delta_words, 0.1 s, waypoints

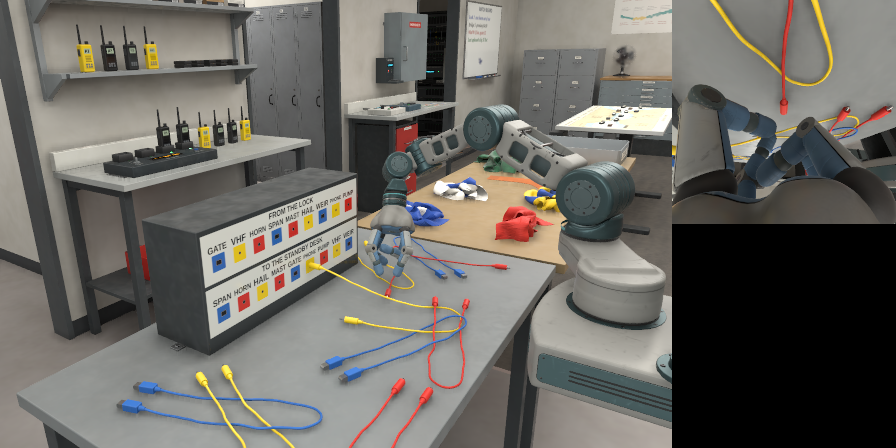R 120 512 1183, -11 86 -50, 55 -36 -75, 34, tips 0 -25 127, -23 0 99, 0 28 158, -29 0 158. Base. Camera 571, -1 31 95, 100 2 0

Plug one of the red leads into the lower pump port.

R left 1 down 4 near 1 ccw 1 open 1t500500500i500500500m500500499r500500500 B500500500
